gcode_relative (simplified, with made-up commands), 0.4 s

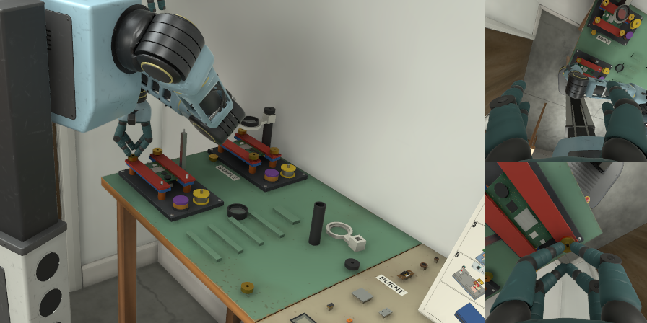R 352 70 76, -1 0 -100, -58 82 0, 7, tips 18 -10 131, 19 13 131, -19 4 131, -19 -5 131. L 397 107 438, 0 0 -100, 0 -100 0, 112, tips 19 66 131, 19 -66 131, -19 -66 131, -19 66 131. Base. Camera -736 -825 759, 79 42 -45, 50 -86 8

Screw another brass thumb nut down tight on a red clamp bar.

T1 G91 G1 X2.3 Y-4.5 Z-0.1 A-0.1 B-0.3 C-14.5 S0.0
